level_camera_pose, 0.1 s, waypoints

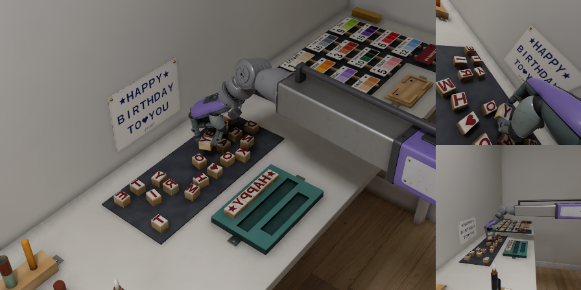R -45 877 1082, 0 100 0, -95 0 32, 8, tips 15 27 122, 16 66 123, 7 32 75, -8 29 69, -16 30 60. Base. Camera 1743, -1 64 77, 100 2 0
R489719520500600500405500532008t500500500i500500500m500500500r500500500l500500500 B500500500

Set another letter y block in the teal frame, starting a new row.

R498718495500600500409500541000t501513497i501489498m500500496r500500495l501500500 B500501500
